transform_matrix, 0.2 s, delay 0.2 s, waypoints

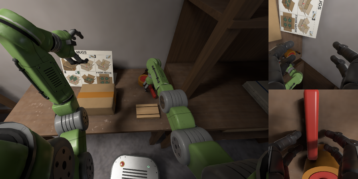R 659 -83 26, 1 -4 -100, -35 94 -4, 51, tips 19 -34 146, 18 34 146, -18 33 146, -18 -34 146. L 532 300 439, 79 0 -62, 61 18 77, 86, tips 19 51 146, 18 -51 147, -18 -51 146, -18 51 146. Base. Head 5 52. Camera 109 8 707, 61 5 -79, 9 -100 0
right matrix: -0.937 -0.348 0.013 0.659 -0.348 0.936 -0.043 -0.083 0.003 -0.045 -0.999 0.026; gripper: 0.051; thumb: 0.019 -0.034 0.146; index: 0.018 0.034 0.146; middle: -0.018 0.033 0.146; ring: -0.018 -0.034 0.146
left matrix: -0.111 0.609 0.786 0.532 0.984 0.178 0.001 0.300 -0.139 0.773 -0.619 0.439; gripper: 0.086; thumb: 0.019 0.051 0.146; index: 0.018 -0.051 0.147; middle: -0.018 -0.051 0.146; ring: -0.018 0.051 0.146
base: 0.000 0.000 0.000
head: 0.087 0.907

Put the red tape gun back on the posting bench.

right matrix: -0.937 -0.348 0.013 0.655 -0.348 0.936 -0.043 -0.083 0.003 -0.045 -0.999 0.088; gripper: 0.088; thumb: 0.019 -0.053 0.146; index: 0.018 0.053 0.146; middle: -0.018 0.053 0.146; ring: -0.018 -0.053 0.146
left matrix: -0.111 0.609 0.786 0.532 0.984 0.178 0.001 0.299 -0.140 0.773 -0.619 0.439; middle: -0.018 -0.052 0.146; ring: -0.018 0.052 0.146
head: 0.085 0.907
